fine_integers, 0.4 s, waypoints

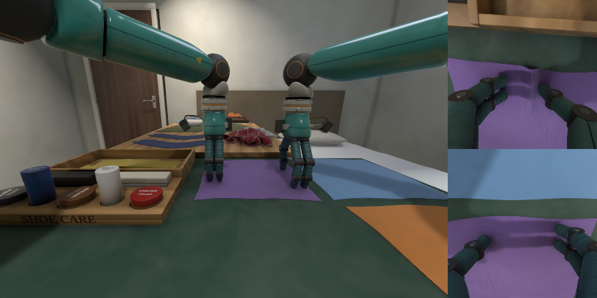R 588 -168 817, -2 0 -100, -100 -1 2, 87, tips 0 -53 145, 12 52 147, -12 51 147. L 598 22 819, -3 0 -100, 100 1 -3, 42, tips 0 31 148, 12 -28 148, -12 -28 148. Base. Head 0 15. Camera 192 0 984, 97 0 -26, 0 -100 0
58837,-16775,81678,22187,-22064,-187,8732,0,-5297,14536,1151,5154,14680,-1151,5135,14701,59779,2171,81948,-21982,-22212,342,4207,0,3130,14789,1152,-2777,14830,-1151,-2798,14810,0,0,0,-5,2622

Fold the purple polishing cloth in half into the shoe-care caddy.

58831,-16776,81430,22142,-22101,-200,8841,0,-5303,14570,1152,5166,14677,-1152,5171,14699,59537,2185,81528,-21934,-22114,419,0,0,266,14354,1151,-847,14611,-1152,-770,14584,-6,21,1,-7,2627
